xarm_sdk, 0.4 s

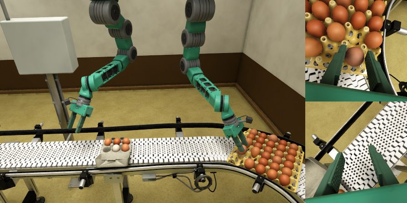R 302 -411 156, 50 -36 -79, -58 -81 1, 50. L 394 410 80, 40 44 -81, 74 -67 0, 39. Base. Camera 1115 -31 775, -86 1 -50, 3 100 -3
right.set_servo_cartesian([302.0, -410.6, 155.8, 179.4, -38.1, -35.2])
right.set_gripper_position(409)
left.set_servo_cartesian([393.6, 410.1, 79.9, 179.9, -36.4, 48.0])
left.set_gripper_position(322)
base.move(0.0, 0.0, 0.0)

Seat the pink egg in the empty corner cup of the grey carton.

right.set_servo_cartesian([301.7, -410.3, 155.7, 179.4, -38.1, -35.2])
left.set_servo_cartesian([388.7, 340.7, 118.8, 180.0, -36.4, 35.5])
left.set_gripper_position(291)
